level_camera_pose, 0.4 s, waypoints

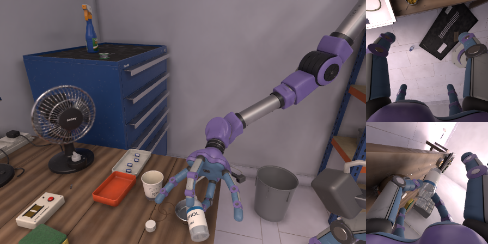R 42 445 446, -35 40 -85, -39 -89 -25, 36, tips 0 -27 178, 115 0 177, 0 28 178, -116 0 176. L 199 240 69, 0 100 0, -38 0 93, 195, tips 0 110 179, 110 0 179, 0 -110 179, -110 0 179. Camera 1132, 1 41 91, 100 -2 0
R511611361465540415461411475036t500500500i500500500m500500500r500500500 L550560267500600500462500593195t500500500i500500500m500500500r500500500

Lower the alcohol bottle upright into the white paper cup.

R511611362466545417485411458021t500514493i501500500m500479489
